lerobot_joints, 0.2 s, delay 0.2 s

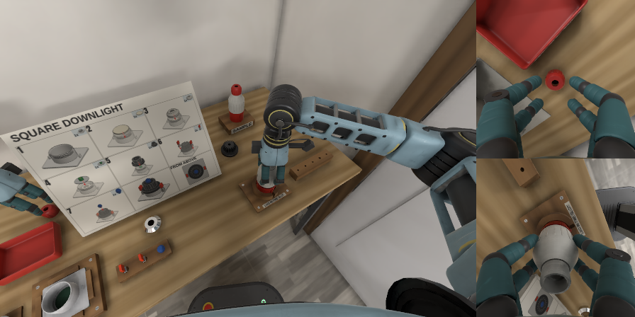R joints 71 41 -76 113 -103 96 74, 420 -121 862, 0 0 -100, -100 9 0, 43, tips 19 -29 131, 19 30 131, -19 29 131, -19 -29 131. L joints 68 88 -80 92 -91 78 75, 406 517 824, 0 0 -100, 33 94 0, 35, tips 18 26 131, 19 -26 131, -19 -26 131, -19 26 131. Torso joints 631. Base. Head -6 53. Camera 126 -5 1323, 60 -6 -80, -10 -99 0
{"right_j1.pos": 71.2, "right_j2.pos": 41.2, "right_j3.pos": -76.0, "right_j4.pos": 113.0, "right_j5.pos": -102.7, "right_j6.pos": 96.4, "right_j7.pos": 74.2, "right_grip.pos": 39, "right_thumb_x.pos": 19.3, "right_thumb_y.pos": -29.4, "right_thumb_z.pos": 130.6, "right_index_x.pos": 18.6, "right_index_y.pos": 29.9, "right_index_z.pos": 130.7, "right_middle_x.pos": -18.6, "right_middle_y.pos": 29.2, "right_middle_z.pos": 130.7, "right_ring_x.pos": -18.6, "right_ring_y.pos": -29.5, "right_ring_z.pos": 130.8, "left_j1.pos": 67.8, "left_j2.pos": 88.1, "left_j3.pos": -79.8, "left_j4.pos": 92.2, "left_j5.pos": -91.3, "left_j6.pos": 78.0, "left_j7.pos": 75.0, "left_grip.pos": 32, "left_thumb_x.pos": 18.2, "left_thumb_y.pos": 25.5, "left_thumb_z.pos": 130.9, "left_index_x.pos": 18.6, "left_index_y.pos": -26.0, "left_index_z.pos": 131.0, "left_middle_x.pos": -18.6, "left_middle_y.pos": -25.6, "left_middle_z.pos": 131.3, "left_ring_x.pos": -18.6, "left_ring_y.pos": 25.6, "left_ring_z.pos": 131.2, "t1.pos": 630.9, "forward.pos": 0.0, "left.pos": 0.0, "turn_left.pos": 0.0, "pan.pos": -5.7, "tilt.pos": 52.7}

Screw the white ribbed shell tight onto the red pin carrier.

{"right_j1.pos": 67.5, "right_j2.pos": 40.3, "right_j3.pos": -72.3, "right_j4.pos": 112.6, "right_j5.pos": -104.8, "right_j6.pos": 98.8, "right_j7.pos": 131.3, "right_grip.pos": 25, "right_thumb_x.pos": 18.8, "right_thumb_y.pos": -14.2, "right_thumb_z.pos": 127.0, "right_index_x.pos": 20.6, "right_index_y.pos": 4.9, "right_index_z.pos": 123.8, "right_middle_x.pos": -16.6, "right_middle_y.pos": 5.2, "right_middle_z.pos": 123.7, "right_ring_x.pos": -16.6, "right_ring_y.pos": -5.5, "right_ring_z.pos": 123.8, "left_j1.pos": 67.8, "left_j2.pos": 88.1, "left_j3.pos": -79.8, "left_j4.pos": 92.2, "left_j5.pos": -91.3, "left_j6.pos": 78.0, "left_j7.pos": 75.0, "left_grip.pos": 32, "left_thumb_x.pos": 18.2, "left_thumb_y.pos": 25.7, "left_thumb_z.pos": 131.0, "left_index_x.pos": 18.6, "left_index_y.pos": -25.3, "left_index_z.pos": 131.2, "left_middle_x.pos": -18.6, "left_middle_y.pos": -25.8, "left_middle_z.pos": 131.3, "left_ring_x.pos": -18.6, "left_ring_y.pos": 25.9, "left_ring_z.pos": 131.2, "t1.pos": 630.7, "forward.pos": 0.0, "left.pos": 0.1, "turn_left.pos": 0.0, "pan.pos": -5.7, "tilt.pos": 52.7}
